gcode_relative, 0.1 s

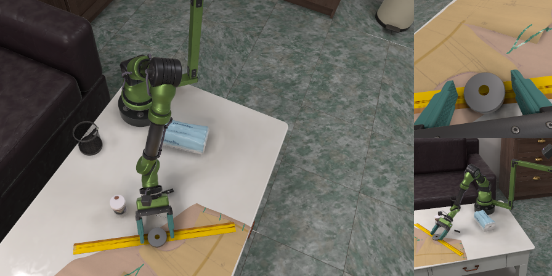R 502 -91 24, 81 -14 -56, -17 -98 0, 80. Camera 818 -145 1091, -47 26 -84, 36 93 8

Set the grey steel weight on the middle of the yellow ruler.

G91 G1 X-0.9 Y0.1 Z4.9 A0.0 B0.0 C0.0 S94.0
